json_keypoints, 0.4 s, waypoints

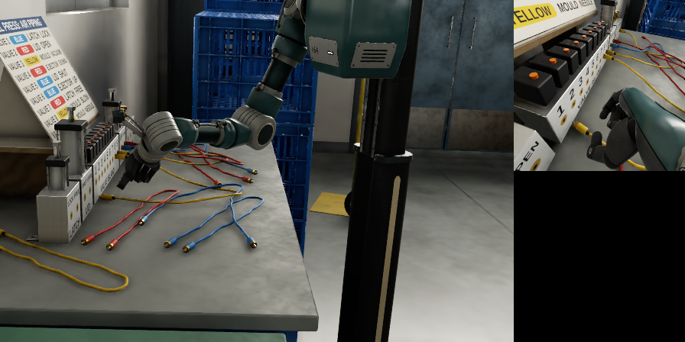R 537 -157 38, 48 -16 -86, -33 -94 0, 12, tips 17 28 106, 17 66 108, 7 43 74, -10 41 66, -22 39 60. Base. Camera 758 1225 492, -37 -89 -28, -93 37 5
{"arm": {"points": [480.2, -138.0, 141.9, 542.7, -142.4, 38.3, 532.3, -172.6, 38.2], "thumb": [17.5, 27.8, 106.4], "index": [17.3, 66.4, 107.9], "middle": [6.6, 43.2, 73.7], "ring": [-10.2, 40.6, 65.7], "little": [-21.7, 38.8, 59.7]}, "base": [0.0, 0.0, 0.000]}

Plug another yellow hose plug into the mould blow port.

{"arm": {"points": [507.8, -144.9, 105.6, 570.1, -149.9, 1.8, 558.8, -180.8, 1.7], "thumb": [17.5, 26.8, 106.4], "index": [17.2, 66.2, 107.9], "middle": [6.6, 43.4, 73.6], "ring": [-10.2, 40.8, 65.1], "little": [-21.5, 38.8, 59.7]}}
